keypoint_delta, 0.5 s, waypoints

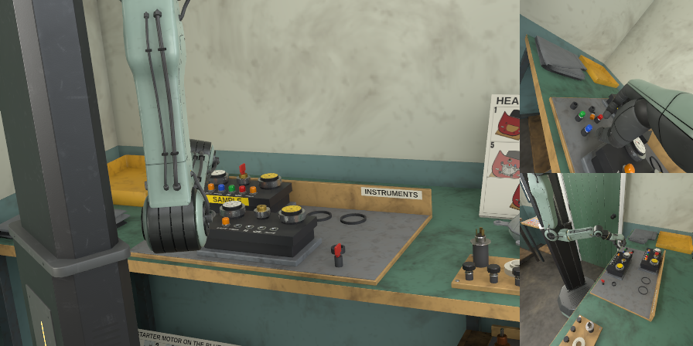R -227 638 1852, -4 94 33, -21 -33 92, 11, tips 19 35 149, 21 78 150, 8 52 90, -13 48 80. Base. Camera 747, -3 29 96, 100 9 0

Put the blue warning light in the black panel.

R486527560508504429507522433t500500500i500500500m500500499r500500500
